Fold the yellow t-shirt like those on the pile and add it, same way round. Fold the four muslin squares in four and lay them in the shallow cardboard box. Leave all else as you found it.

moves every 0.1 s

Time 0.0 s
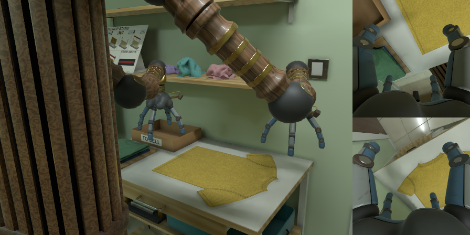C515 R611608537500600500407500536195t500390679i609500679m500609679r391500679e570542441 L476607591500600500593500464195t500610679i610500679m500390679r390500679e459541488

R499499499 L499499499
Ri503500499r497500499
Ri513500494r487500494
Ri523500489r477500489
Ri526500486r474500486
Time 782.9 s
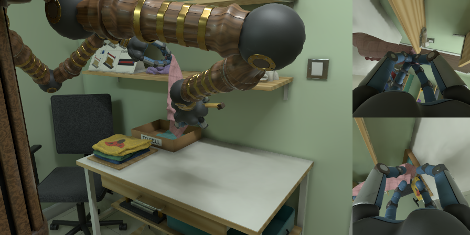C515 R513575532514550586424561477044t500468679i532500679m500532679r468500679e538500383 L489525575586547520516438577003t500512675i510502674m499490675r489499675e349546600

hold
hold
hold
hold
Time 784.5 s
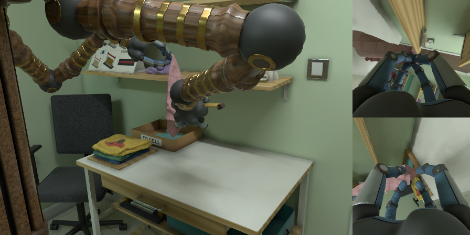C515 R513575532514550586424561477044t500468679i532500679m500532679r468500679e538500383 L489525575586547520516438577003t500512675i510502674m499490675r489499675e349546600

hold
hold
hold
hold
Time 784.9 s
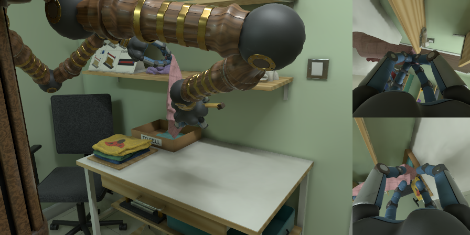C515 R513575532514550586424561477044t500468679i532500679m500532679r468500679e538500383 L489525575586547520516438577003t500512675i510502674m499490675r489499675e349546600

hold
hold
hold
hold
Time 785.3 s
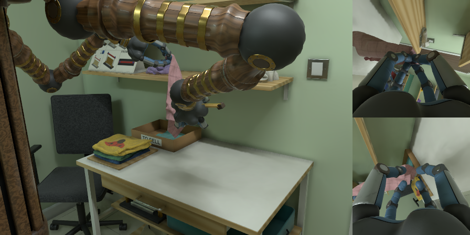C515 R513575532514550586424561477044t500468679i532500679m500532679r468500679e538500383 L489525575586547520516438577003t500512675i510502674m499490675r489499675e349546600

hold
hold
hold
hold
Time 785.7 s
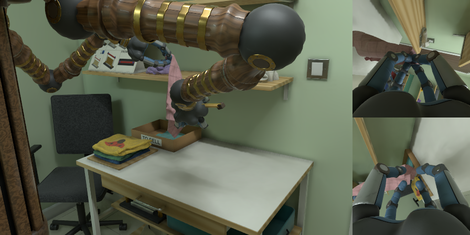C515 R513575532514550586424561477044t500468679i532500679m500532679r468500679e538500383 L489525575586547520516438577003t500512675i510502674m499490675r489499675e349546600

hold
hold
hold
hold
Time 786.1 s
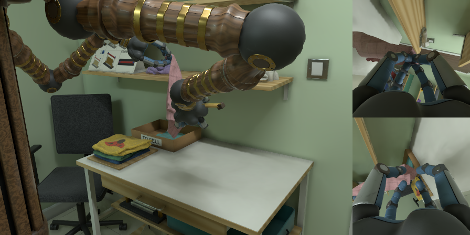C515 R513575532514550586424561477044t500468679i532500679m500532679r468500679e538500383 L489525575586547520516438577003t500512675i510502674m499490675r489499675e349546600

R498501499 L498502498498499502500
R497504498 L499505497495498504500
R496506497501501499500 L499508496493497505500
R496508497 L499511495491497507500
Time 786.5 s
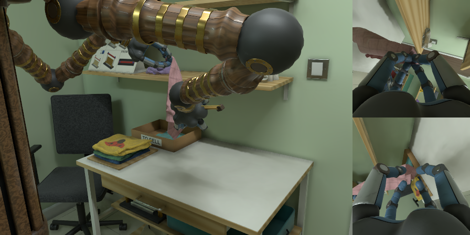C515 R512577532514549586424561478044t500468679i532500679m500532679r468500679e537503382 L489528574583552519517444581003t500512675i510502674m499490675r489499675e352546601

R496508497 L499511495489496508500
R497508497501501500500 L500510496489496508500
R497507497501501499500 L500510496490496508500
R497507497 L499508496490496508500
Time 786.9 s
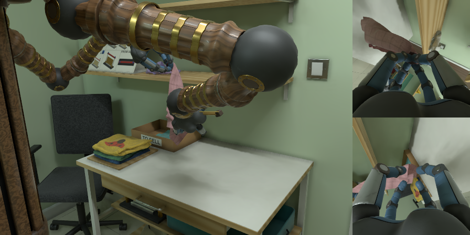C515 R511581531516548587425562479044t500468679i532500679m500532679r468500679e534509379 L490533572575564514518460590002t500512675i510502674m499490675r489499675e358544601

R497506498501501499500 L499507497490494506500
R497506499 L499506497490493504500
R497505499501500500500 L499506496490492503500
R498505499501500500500 L499505496491491503500
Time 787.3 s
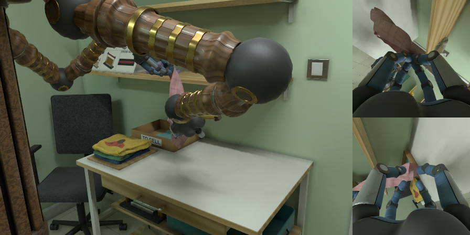C515 R511584530517546587425563481044t500468679i532500679m500532679r468500679e532513378 L490537571569571510510476597002t500512675i510502674m499490675r489500675e363545599

R498505499 L499505497491490502500
R497505499501500500500 L499505497491490502500
R497505500 L499505497491490502500
R498504500501501499500 L499504497491491502500
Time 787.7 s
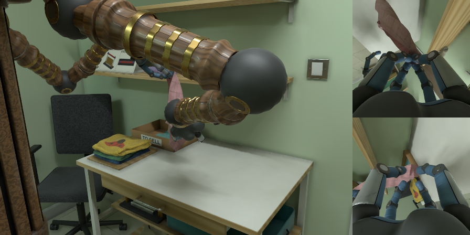C515 R510587530517545588425563482044t500468679i532500679m500532679r468500679e530517376 L490539569565575510496491599002t500512675i510502674m499490675r489500675e367548596

R497504500 L499504497491491502500
R497504500501500500500 L498503498491490502500
R497503500501500500500 L498503498490490502500
R497503499 L499503498490491502500t500484490
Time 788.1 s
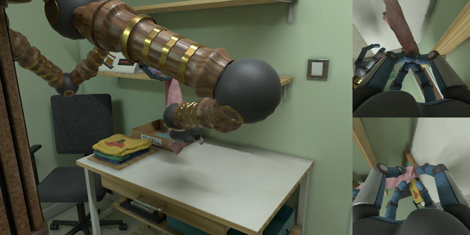C515 R510588530518544588425564483044t500468679i532500679m500532679r468500679e527521375 L490541568562578508481505598002t500512675i510502674m498490675r489500675e371551593

R497503499501501500500 L499502499491491502500
R498503500 L499501499491491502500
R498502500501500499500 L499501499491490502500
R498502500 L498501500492489501500i476499483
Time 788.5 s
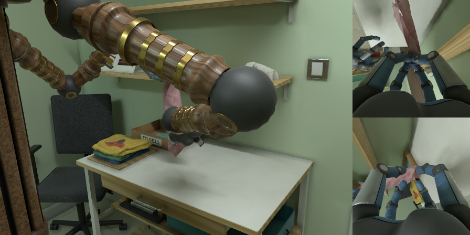C515 R509590530518543589425564485044t500468679i532500679m500532679r468500679e525524374 L490543568558581505467518592002t500511675i510501674m498490675r489500675e374552591

R497502500 L498501500492489500500
R497502500 L498501500492490500500
R498502499 L499501500492489501500
R498502499501501500500 L499500500492489501500
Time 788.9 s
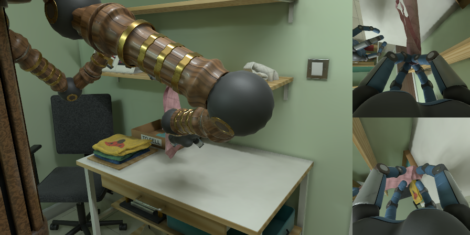C515 R509591530518542589425565485044t500468679i532500679m500532679r468500679e524526374 L490543568557582504452530582002t500511675i510501674m498490675r489500675e376555588

R498502500 L499500499492489500500
R498502500 L498500500493489500500
R497502500 L498500500493489500500
R497502500 L498501500492489500500e501500500
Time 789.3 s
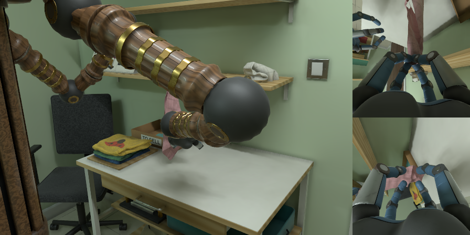C515 R509593530519542589425565486044t500468679i532500679m500532679r468500679e522528373 L490544568556582504439539569002t500511675i510501674m498490675r488500675e377557585

R498501499501500500500 L498501500492489500500e498495506
R498501499 L498500500492489500500
R498501500 L498500499492489500500e502500498
R498501500 L499500499492490500500e500497502
